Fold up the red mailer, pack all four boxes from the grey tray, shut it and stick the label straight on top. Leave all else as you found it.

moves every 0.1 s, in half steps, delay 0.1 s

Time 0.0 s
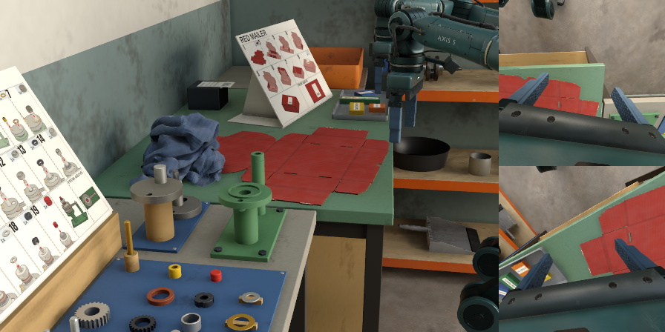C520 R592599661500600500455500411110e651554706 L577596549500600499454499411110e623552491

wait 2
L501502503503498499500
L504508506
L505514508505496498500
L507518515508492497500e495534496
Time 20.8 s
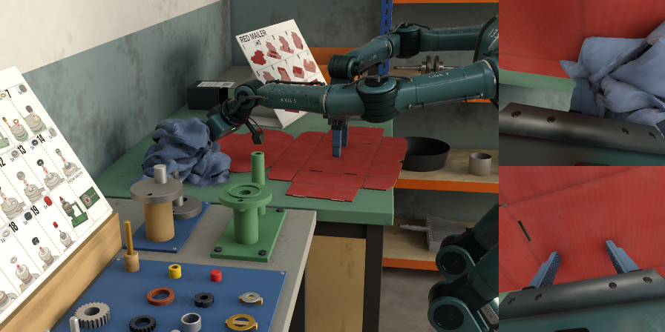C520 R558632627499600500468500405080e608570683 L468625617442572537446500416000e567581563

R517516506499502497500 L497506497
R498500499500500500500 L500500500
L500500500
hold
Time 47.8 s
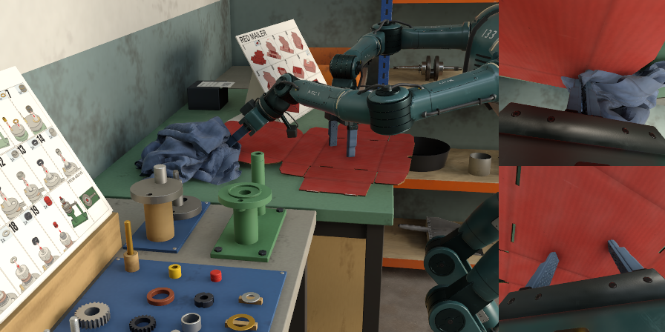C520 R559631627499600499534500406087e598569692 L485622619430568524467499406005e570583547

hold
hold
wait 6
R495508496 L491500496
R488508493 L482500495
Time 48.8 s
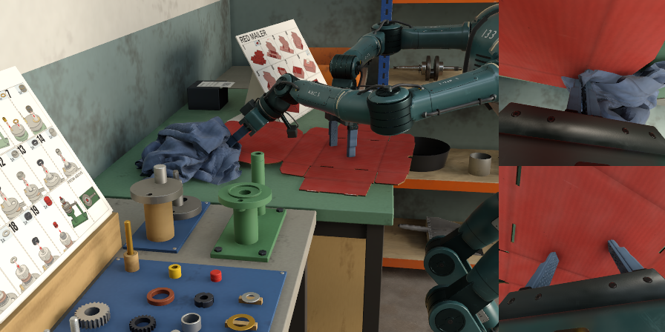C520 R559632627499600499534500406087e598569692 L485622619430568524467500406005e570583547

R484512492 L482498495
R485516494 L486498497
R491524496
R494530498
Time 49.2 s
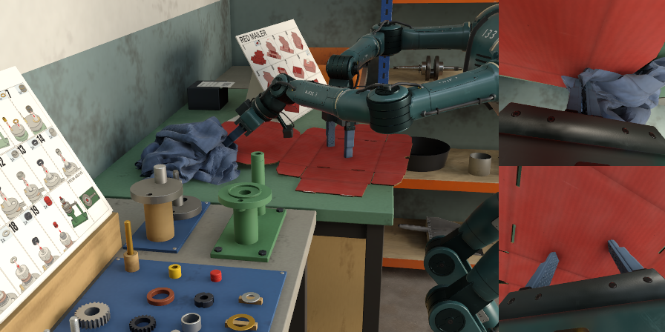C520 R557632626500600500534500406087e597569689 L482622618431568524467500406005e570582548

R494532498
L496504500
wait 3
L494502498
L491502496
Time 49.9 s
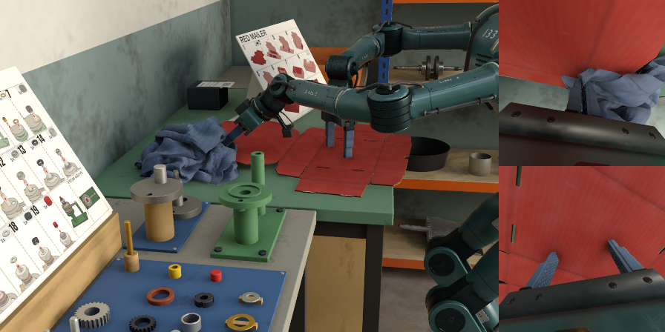C520 R557632626500600500534500406087e597569689 L482621618430568524467499406005e570582549

L487502495
R496504499500500500500 L496504499
L502504501
hold
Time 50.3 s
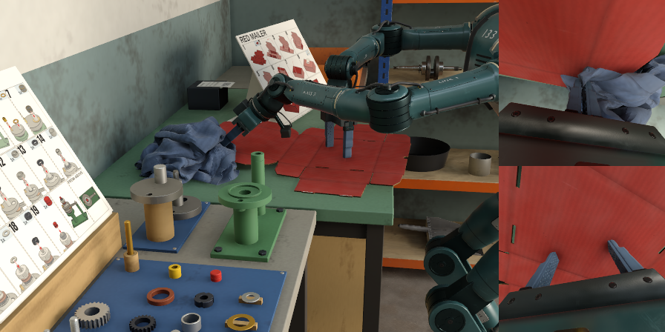C520 R556632626500600500534500406087e597569689 L481622618431568524467500406005e570582549

R500504500
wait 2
R500506500
R500510500
R500512500 L497500501
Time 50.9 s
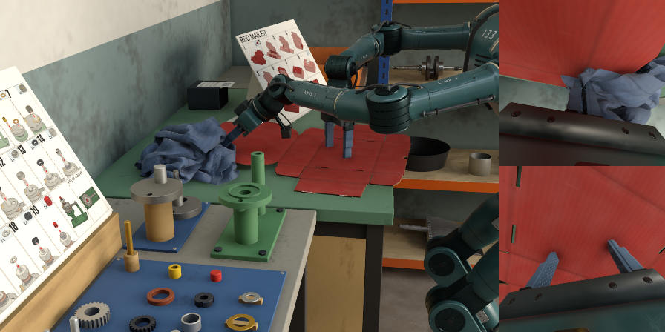C520 R556632626500600500534500406087e597569689 L482622618430568524467499406005e570583548

L493500497
L489500496
L488498493
L484498492
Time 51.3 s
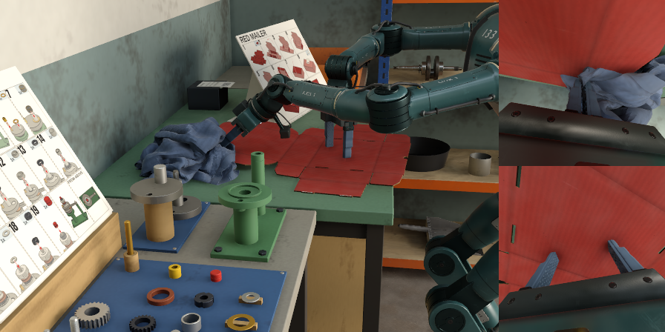C520 R556632626500600500534500406087e597569689 L481622618431568524467500406005e570582549

L483498489
L484498492
L483496489
L482498491
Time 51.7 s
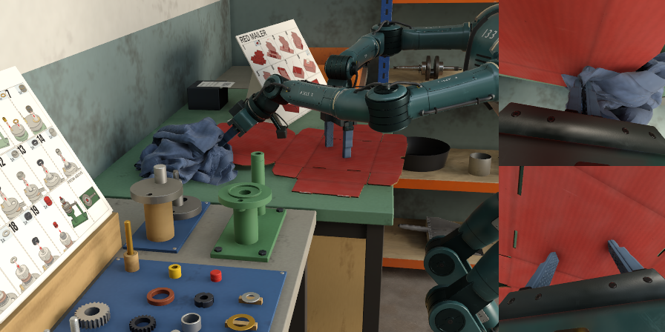C520 R556632626500600500534500406087e597569689 L478622617431568524467500406005e569582550

L483498489
L485498490
L484498492
L482498491
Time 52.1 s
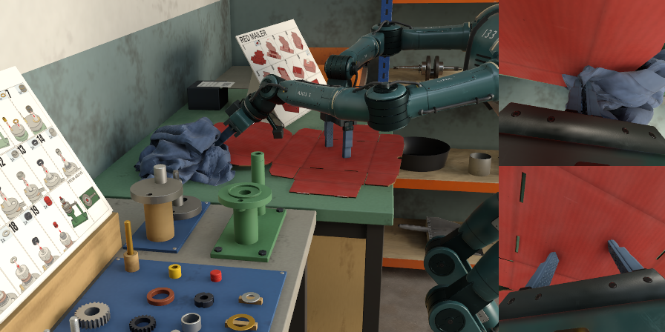C520 R556632626500600500534500406087e597569689 L476621616431568525467500406005e569582551

L483498489
L483498489
L483498489
L481498488
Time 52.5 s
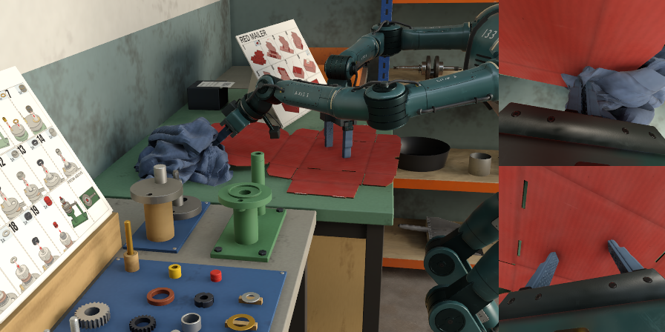C520 R556632626499600499534500406087e597569689 L474621615431568525466500406005e569582552

L481500488
L481498488
L483496489
L483496489
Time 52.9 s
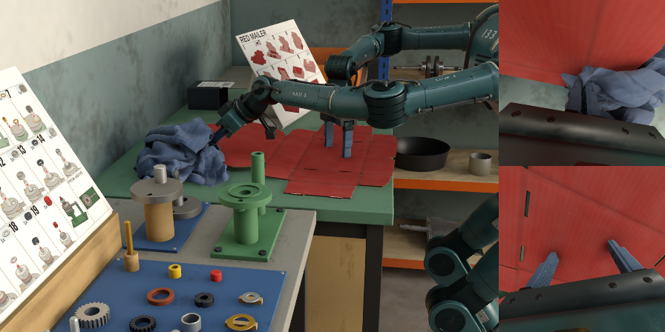C520 R556632626499600499535500406087e597569689 L472621614431569525466500406005e569581554

L481496488
L481498488
L481498488
L482498487
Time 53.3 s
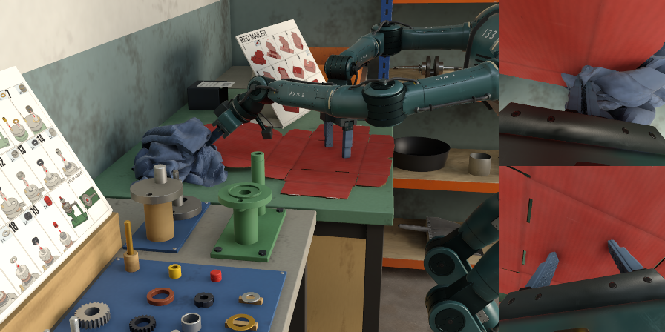C520 R556632626499600500535500406087e597569689 L470621612431568525466500406005e569581555

L485500490
L483498489
L481496488
L483498489
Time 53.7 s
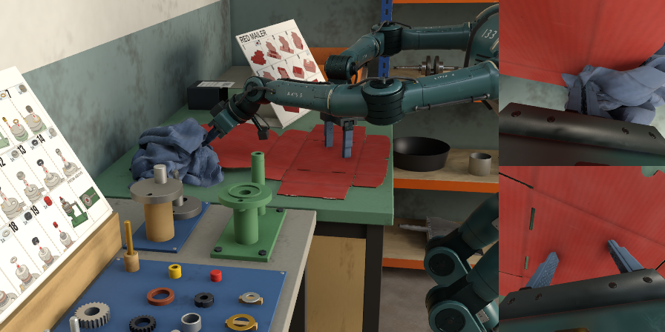C520 R556632626499600499535500406087e597569689 L467621611431568525466500406005e568581557

L483496489
L483496489
hold
hold
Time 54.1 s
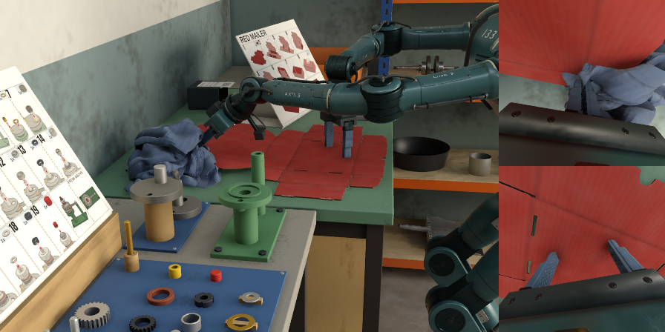C520 R556632626499600500534500406087e597569689 L465621610431569524467500406005e568580560

hold
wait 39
R504510501 L504502495
R504508501 L515506499
R514506503501502498500 L525508503
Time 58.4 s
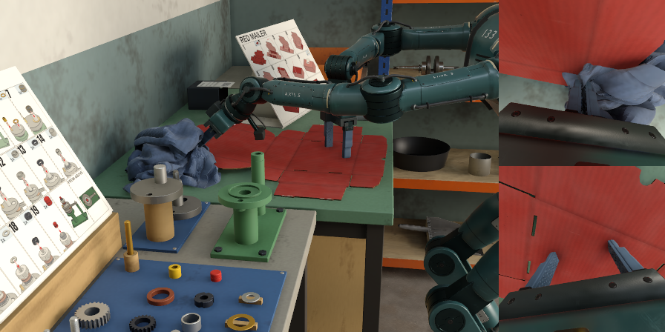C520 R556632626499600499534500406087e597569689 L466621610431568524467500406005e568580559

R525506503 L528506511500504500500
R529506502501504498500 L529502513
R531506503 L529500513501504498500e500496478
R531506503500504500500 L529500513501504498500
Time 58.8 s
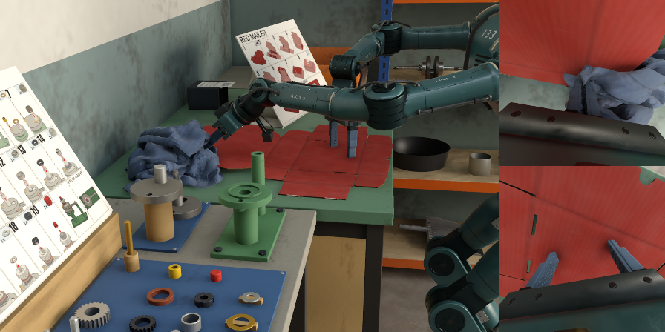C520 R560632626500600500533500406087e597569691 L471622612431567525466499406005e569582553

R531506503500504500500 L529500513500504500500
R530506505 L529502515500504500500
R531506503501502498500 L527500514501504498500
R531506503501504498500 L527500513501504498500
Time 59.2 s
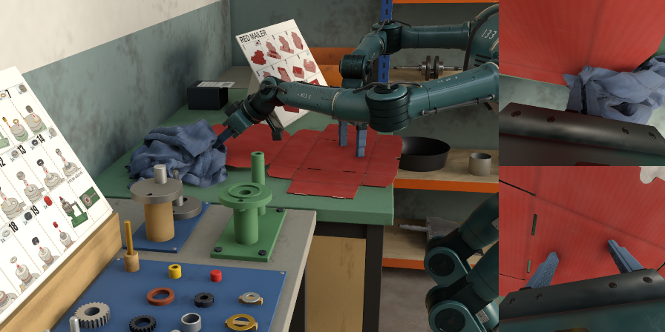C520 R566631627500600500530500405087e598569695 L477622615431567527464500407005e569582549

R528500504500504500460 L525500512500504500500
R516470504500502500460 L516500508
R496440505497502501460
R467438513494504511460 L502498501
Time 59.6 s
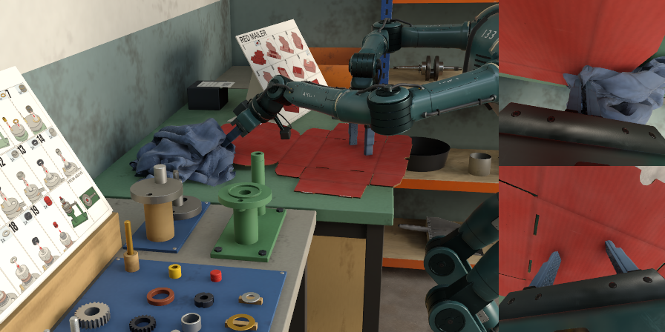C520 R571629628500600500528500404074e599567698 L482622617432568528462500408005e570583547

R444456528488508521460 L502498501500502500500
R423470539483510528460 L500500500
R411478543482512532460
R409482543481512533462
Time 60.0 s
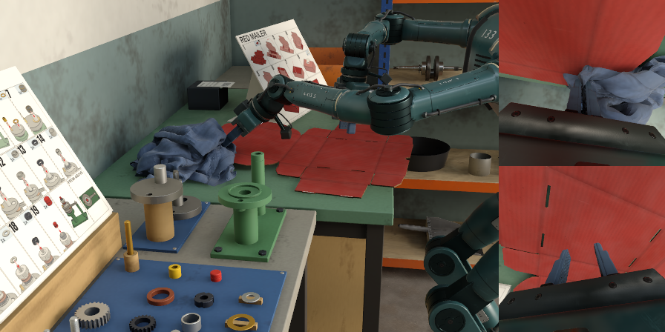C520 R560619633487599492524495403038e602564704 L482622617432568528461500408005e570582546

R410484541481512533500
R410490534479510533500
R408494523477508532500
R407502508475506533500
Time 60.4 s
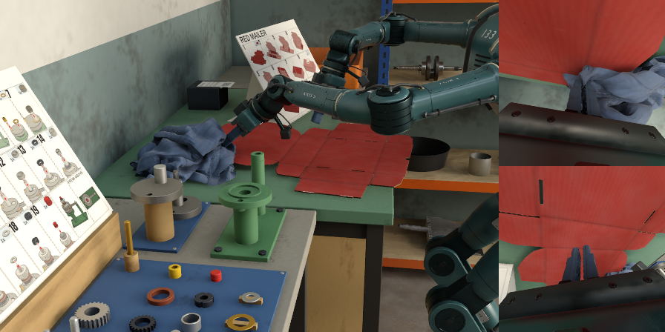C520 R540616641463590480517485403002e607567712 L482622617432568528461500408005e570582546

R408508495472504534500
R409512485472502534500
R412514479473502532500
R421514477477500526500
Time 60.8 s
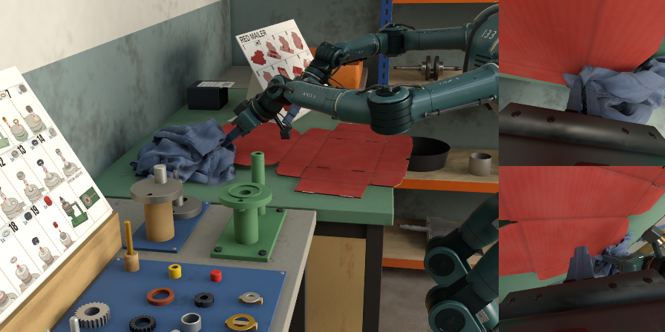C520 R518617641440571463520469407000e606578711 L482622617432568528461500408005e570582547

R435514473485500518500
R445512471492500510500
R453514467496500505500
R455514466
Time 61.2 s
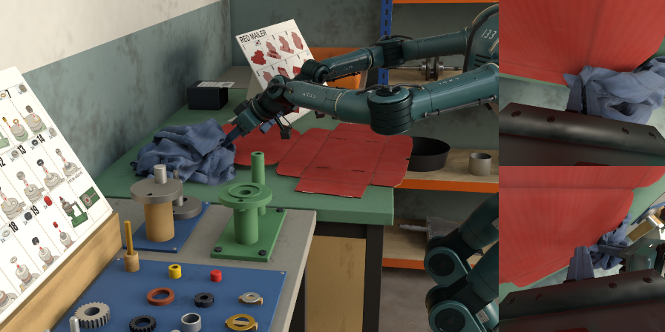C520 R505620636433560457524462410000e603582703 L482622617432568528461500408005e570582547

R462512471
R477508481
hold
hold
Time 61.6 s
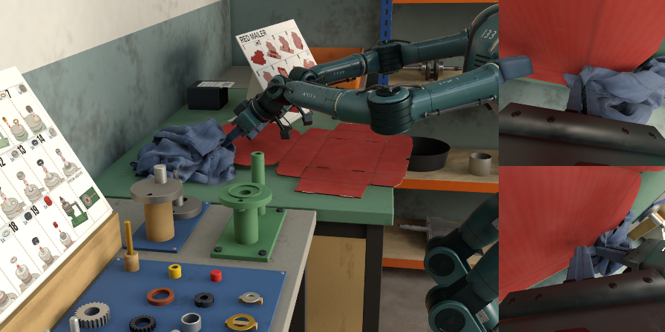C520 R498622630432559456524462411000e599583692 L482622617432568528461500408005e570582547

R500498500
hold
hold
L502498501
L503496499
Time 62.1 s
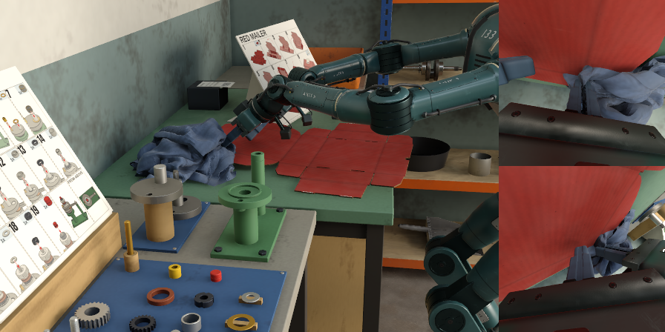C520 R498622630432559456524462411000e599583692 L482622617432568528461500408005e570582547

hold
L502498501
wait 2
R500502500
R500506500 L500496500
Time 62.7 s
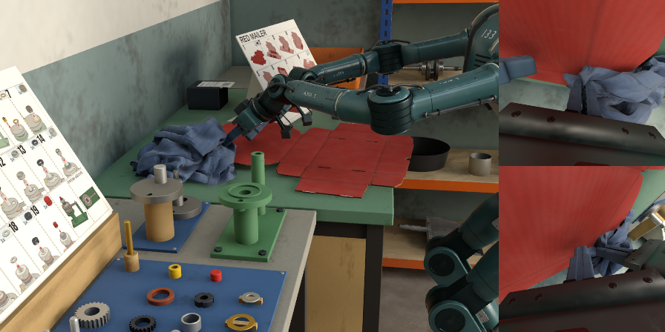C520 R498622630432559456524462411000e599583692 L482621617432568528461500408005e570582546

R500508500 L498490499
R498510499 L498486499
R498510499 L498486499
R499512497 L500486500
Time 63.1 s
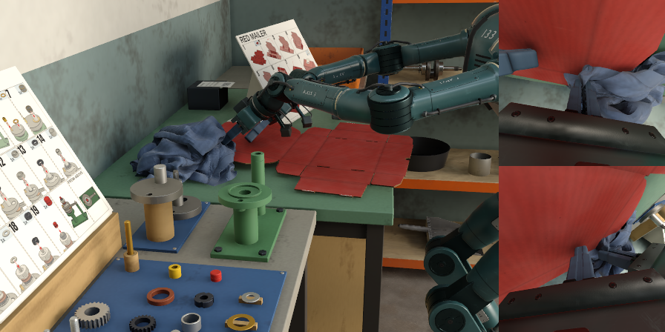C520 R497623630432559456524462411000e599584692 L482620617432568528461500408005e570582546

R501514498 L500486500
R500518500 L498484499
R500522500 L497482501
R501524498 L499480502
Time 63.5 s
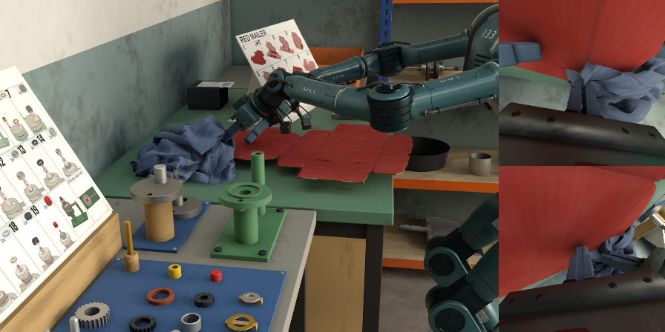C520 R497624630432558456524462411000e599585691 L482618617433568528461500408005e570581546

R503526499 L498480499
R502530501 L498478499
R502534501 L497478501
hold
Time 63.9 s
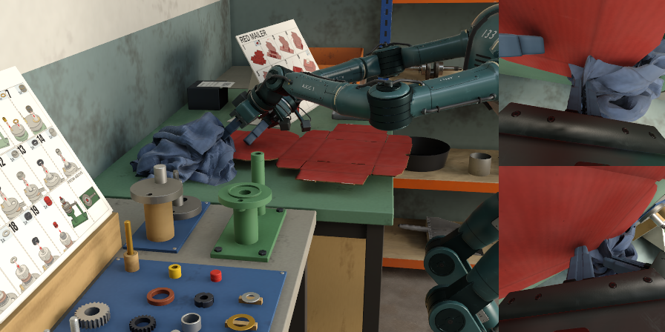C520 R496625629431557456525461411000e599586690 L481616617433569528461500408004e569580546

L499484502
hold
hold
hold
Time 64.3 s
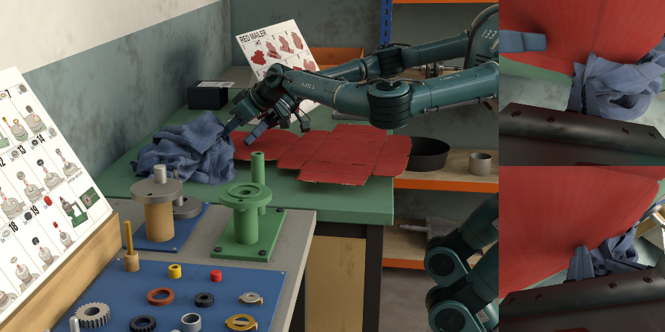C520 R496625629431557456525461411000e599586690 L481615617433569528461500408004e569580547

hold
hold
hold
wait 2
R507532505 L501508503
